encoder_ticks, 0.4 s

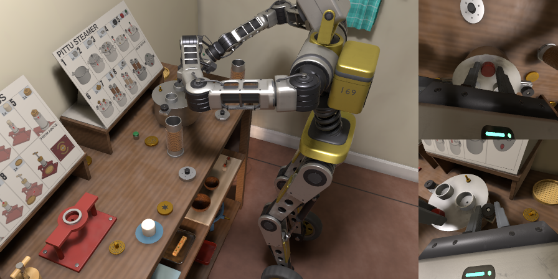R joints 73 40 -90 102 -140 34 43, 556 -40 123, 62 53 -57, 65 -76 1, 28. L joints 83 21 -85 84 -97 91 -123, 485 65 124, 0 0 -100, 9 100 0, 37. Torso joints 456. Base. Camera -80 1208 1051, 29 -68 -68, -92 -40 1
2879,2498,1019,3206,454,2433,2537,28,2993,2289,1078,3001,947,3087,648,37,456,0,0,2048

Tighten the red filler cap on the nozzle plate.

2881,2498,1017,3205,460,2431,2535,21,2980,2287,1097,3001,932,3101,1213,37,456,0,0,2048
